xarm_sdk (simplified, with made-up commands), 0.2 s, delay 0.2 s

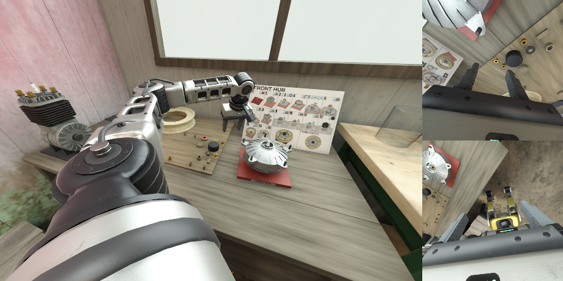R 340 25 488, 0 0 -100, 0 -100 0, 110. L 443 505 137, 9 28 -96, -95 31 0, 57. Base. Head 60 35. Camera 85 76 449, 42 71 -57, 86 -51 0
right.set_servo_cartesian([340.4, 25.1, 488.1, -179.9, 0.0, 0.0])
right.set_gripper_position(850)
left.set_servo_cartesian([443.0, 505.5, 137.2, -180.0, 17.1, -107.8])
left.set_gripper_position(444)
base.move(0.0, 0.0, 0.0)
head.move(59.6, 34.5)

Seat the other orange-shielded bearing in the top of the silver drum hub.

right.set_servo_cartesian([340.5, 25.0, 488.0, -180.0, 0.0, 0.0])
left.set_servo_cartesian([409.0, 590.8, 97.7, -179.9, 7.8, -102.5])
head.move(59.5, 34.5)
